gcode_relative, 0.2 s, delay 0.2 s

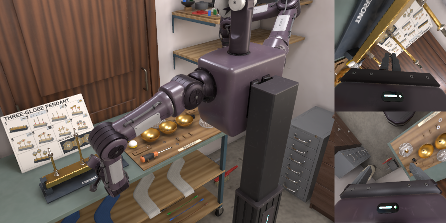R 424 -369 365, -7 -3 -100, 48 88 -6, 110. L 452 467 143, 98 -4 -19, 18 62 76, 8. Base. Camera -572 752 933, 72 -50 -49, -59 -81 -4

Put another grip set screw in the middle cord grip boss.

T1 G91 G1 X0.2 Y0.3 Z0.0
T2 G91 G1 X12.5 Y4.8 Z-20.2 A-1.2 B-1.5 C0.1 S0.0
